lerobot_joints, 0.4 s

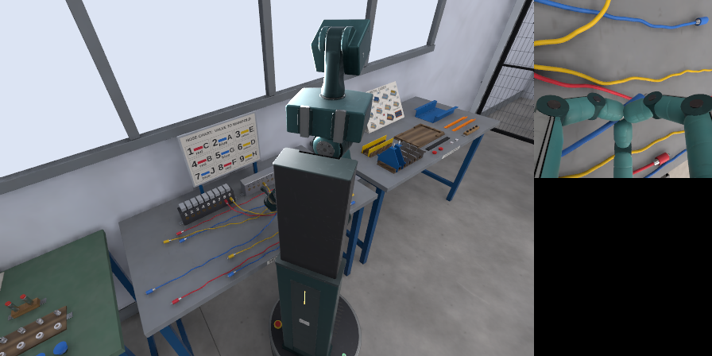R joints -79 -14 117 -5 -68 129, 228 272 63, 58 -1 -81, 40 -87 30, 5, tips 0 -8 137, 8 5 133, -13 8 136. Torso joints 799. Base. Camera -661 -160 1030, 69 39 -62, 43 -90 -8
{"j1.pos": -79.1, "j2.pos": -13.5, "j3.pos": 117.1, "j4.pos": -5.1, "j5.pos": -68.3, "j6.pos": 128.9, "grip.pos": 4, "thumb_x.pos": 0.0, "thumb_y.pos": -7.8, "thumb_z.pos": 137.1, "index_x.pos": 8.5, "index_y.pos": 4.9, "index_z.pos": 133.0, "middle_x.pos": -13.1, "middle_y.pos": 7.6, "middle_z.pos": 136.3, "t1.pos": 799.3, "forward.pos": 0.0, "left.pos": 0.0, "turn_left.pos": 0.0}

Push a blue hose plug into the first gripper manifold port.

{"j1.pos": -73.2, "j2.pos": -10.5, "j3.pos": 116.9, "j4.pos": 8.9, "j5.pos": -71.2, "j6.pos": 104.6, "grip.pos": 0, "thumb_x.pos": 0.0, "thumb_y.pos": -3.1, "thumb_z.pos": 133.2, "index_x.pos": 8.3, "index_y.pos": 4.8, "index_z.pos": 134.1, "middle_x.pos": -8.2, "middle_y.pos": 4.6, "middle_z.pos": 133.1, "t1.pos": 799.3, "forward.pos": 0.0, "left.pos": 0.0, "turn_left.pos": 0.0}
